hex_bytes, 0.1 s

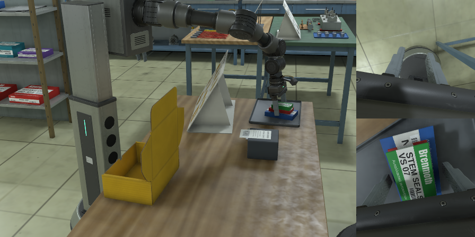R 449 693 1791, 15 98 -9, -51 0 -86, 97. L -227 575 2357, 13 98 17, 78 0 -62, 40. Base. Camera 726, -1 37 93, 100 3 0

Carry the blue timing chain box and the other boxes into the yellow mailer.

7FD8028108008008001F4800800800800800800A28800800800
